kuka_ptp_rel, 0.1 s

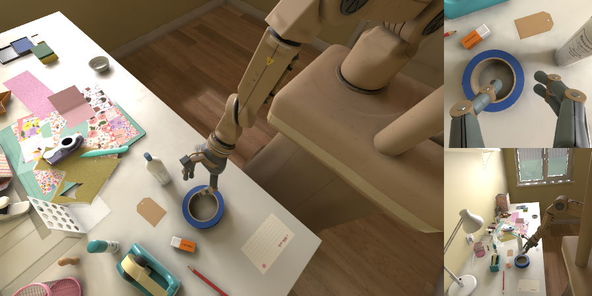R joints -68 65 94 143 19 -75, 195 437 75, 7 59 -81, 99 -12 0, 40, tips 0 -28 122, 10 26 123, -10 26 123. Torso joints 476. Camera 44 501 543, 33 -35 -88, -72 -70 1

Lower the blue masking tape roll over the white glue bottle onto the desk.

PTP_REL {A1 0.02, A2 0.42, A3 -0.46, A4 -0.10, A5 -0.03, A6 0.11}
GRIP(39.8)
